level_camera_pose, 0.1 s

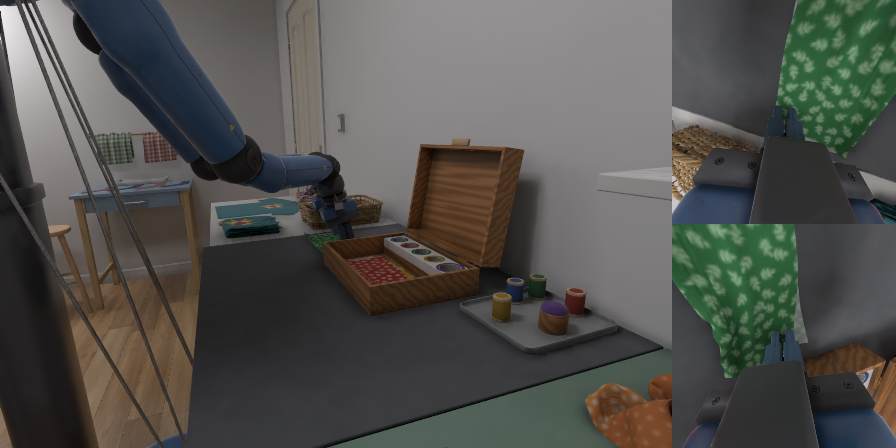R 24 309 1018, 25 97 8, 92 -26 29, 7. L -10 309 1189, 24 97 8, -92 26 -29, 8. Base. Camera 332, -1 24 97, 100 4 0
R506577505525597508592474529007 L498577547524597508408526471008 B500500500

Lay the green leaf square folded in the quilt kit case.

R506579504525597508592474529008 L498579548525597507408526471009
